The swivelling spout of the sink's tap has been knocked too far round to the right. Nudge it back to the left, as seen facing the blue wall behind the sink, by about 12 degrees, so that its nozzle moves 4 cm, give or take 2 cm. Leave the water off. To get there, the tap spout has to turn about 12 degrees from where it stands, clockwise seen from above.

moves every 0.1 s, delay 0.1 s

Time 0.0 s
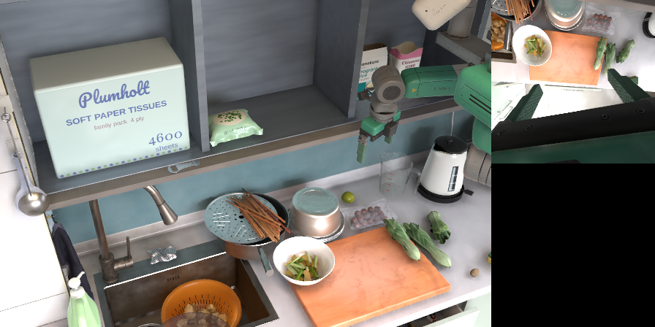C537 R593725565501599513575491565110e679663552

hold
R500502500
R500506500e500506500
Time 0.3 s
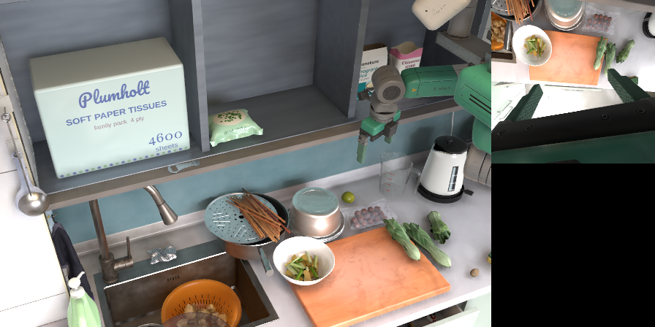C537 R593725565501599513575490565110e679663552

R500511500e500512500
R500517500e500517500
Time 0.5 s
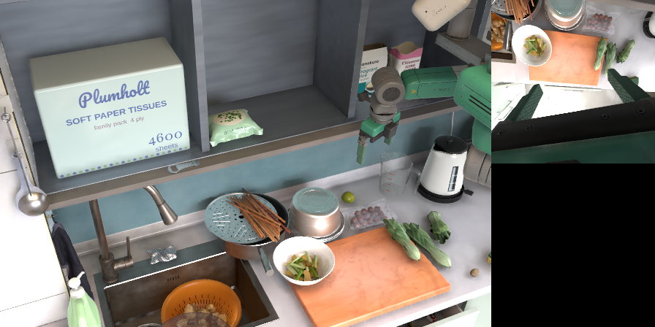C537 R593727565501599513575491565110e679664552

R500521500e500520500
R500526500e500523500
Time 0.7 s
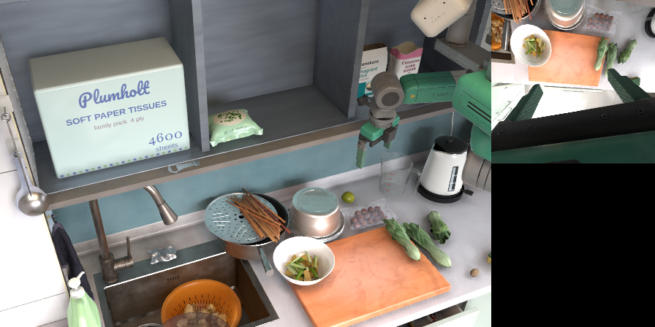C537 R593729565501599513575491565110e679667552

R500526500e500524500
R500525500e500524500
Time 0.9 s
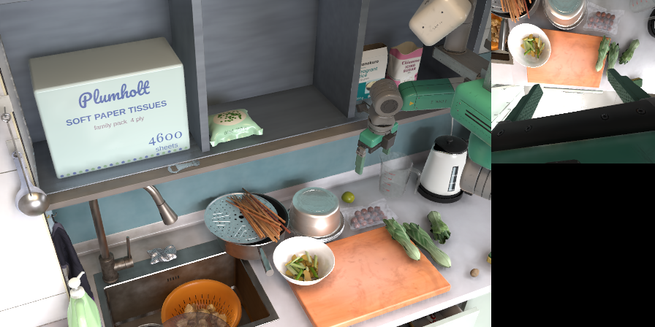C537 R593735565501599513575491565110e679672552

R500524500e500524500
R500524500e500524500
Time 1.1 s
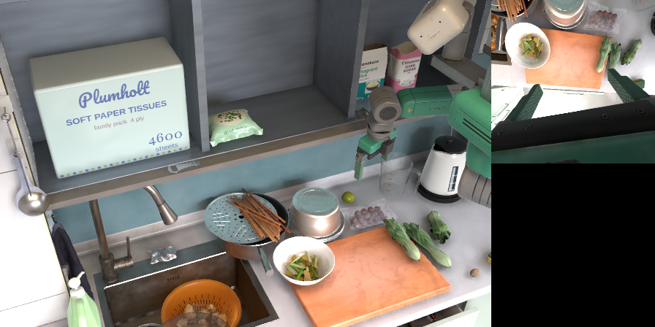C537 R593741565501599513575491565110e679677552

R500523500e500523500
R500521500e500522500
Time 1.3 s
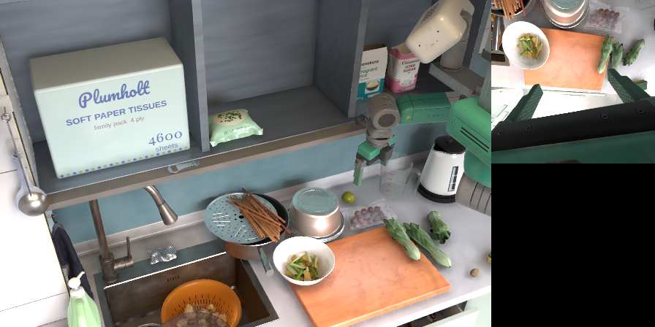C537 R593746565501599513575491565110e679682552

R500519500e500521500
R500518500e500519500
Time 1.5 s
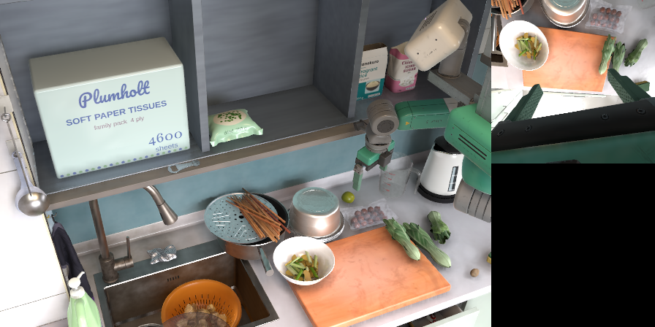C537 R593751565501599513575491565110e679687552

R500517500e500517500
R500516500e500516500
